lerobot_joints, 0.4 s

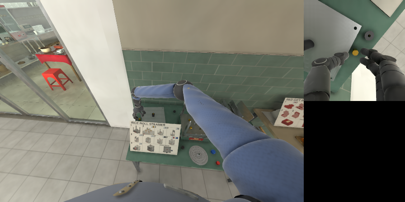R joints 75 -7 -114 58 -64 -2 37, 779 206 54, 0 0 -100, -50 87 0, 32, tips 0 -28 177, 15 27 178, -15 27 178. Torso joints 902. Base. Camera 140 7 979, 70 7 -72, 10 -100 0
{"j1.pos": 74.6, "j2.pos": -6.7, "j3.pos": -113.6, "j4.pos": 57.7, "j5.pos": -63.6, "j6.pos": -2.1, "j7.pos": 37.2, "grip.pos": 21, "thumb_x.pos": 0.0, "thumb_y.pos": -27.6, "thumb_z.pos": 176.9, "index_x.pos": 15.2, "index_y.pos": 26.9, "index_z.pos": 178.2, "middle_x.pos": -15.2, "middle_y.pos": 26.5, "middle_z.pos": 178.3, "t1.pos": 901.7, "forward.pos": 0.0, "left.pos": 0.0, "turn_left.pos": 0.0}

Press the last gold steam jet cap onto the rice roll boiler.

{"j1.pos": 73.2, "j2.pos": -7.3, "j3.pos": -114.0, "j4.pos": 55.7, "j5.pos": -62.8, "j6.pos": -2.2, "j7.pos": 36.5, "grip.pos": 21, "thumb_x.pos": 0.0, "thumb_y.pos": -27.7, "thumb_z.pos": 176.9, "index_x.pos": 15.2, "index_y.pos": 27.0, "index_z.pos": 178.2, "middle_x.pos": -15.2, "middle_y.pos": 25.9, "middle_z.pos": 178.2, "t1.pos": 901.7, "forward.pos": 0.0, "left.pos": 0.1, "turn_left.pos": 0.0}
